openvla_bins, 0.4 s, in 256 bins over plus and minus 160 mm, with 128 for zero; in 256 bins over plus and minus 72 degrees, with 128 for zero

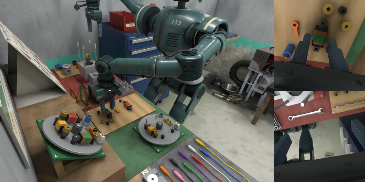R -241 -338 987, -5 84 54, -62 -46 64, 110. L -131 76 762, -6 83 55, -81 28 -51, 32. Base. Camera 525, 5 -84 -54

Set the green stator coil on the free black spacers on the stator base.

128 128 128 128 128 128 255 127 132 130 128 129 128 74 128 128 128
